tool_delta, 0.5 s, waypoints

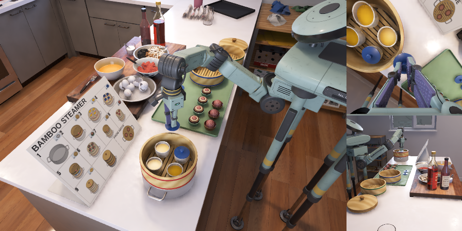R -1 628 637, 1 100 1, -42 0 91, 12. Base. Camera 809, 0 68 73, 100 0 0

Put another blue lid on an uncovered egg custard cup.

R550371505500501500496 B500500500
